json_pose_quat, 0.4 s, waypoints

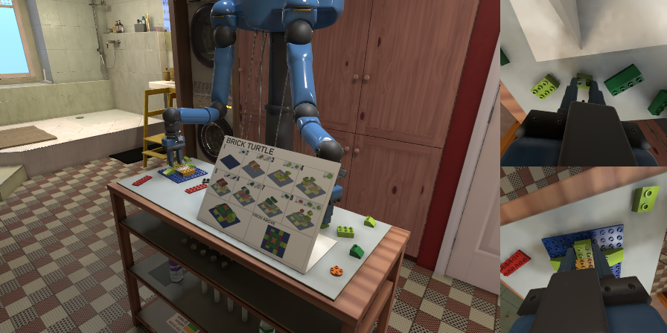R 469 -177 46, 0 0 -100, -100 9 0, 35. L 458 586 40, 0 0 -100, -31 -95 0, 24. Base. Camera 1271 968 554, -71 -60 -36, -65 76 0
{"right": {"position": [0.469, -0.177, 0.046], "rotation": [0.002, -0.675, 0.738, 0.001], "gripper": 0.035}, "left": {"position": [0.458, 0.586, 0.040], "rotation": [0.001, 0.987, -0.158, 0.000], "gripper": 0.024}, "base": [0.000, 0.000, 0.000]}

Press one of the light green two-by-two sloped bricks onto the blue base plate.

{"right": {"position": [0.461, -0.181, 0.060], "rotation": [0.003, -0.704, 0.711, -0.003]}, "left": {"position": [0.457, 0.581, 0.054], "gripper": 0.013}}
